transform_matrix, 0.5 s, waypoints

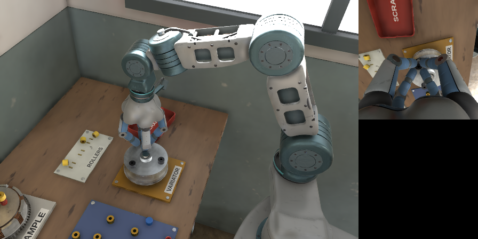R 503 -48 91, 0 0 -100, -70 72 0, 16, tips 0 -17 156, 18 0 156, 0 19 156, -18 0 156. Camera 130 449 764, 34 -64 -69, -86 -52 5
matrix: -0.717 -0.697 0.005 0.503 -0.697 0.717 0.001 -0.048 -0.004 -0.002 -1.000 0.091; gripper: 0.016; thumb: 0.000 -0.017 0.156; index: 0.018 0.000 0.156; middle: 0.000 0.019 0.156; ring: -0.018 0.000 0.156

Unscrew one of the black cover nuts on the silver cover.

matrix: -0.936 0.352 0.002 0.503 0.352 0.936 0.003 -0.048 -0.001 0.004 -1.000 0.092; gripper: 0.022; thumb: 0.000 -0.021 0.157; index: 0.021 0.000 0.158; middle: 0.000 0.020 0.157; ring: -0.021 0.000 0.157
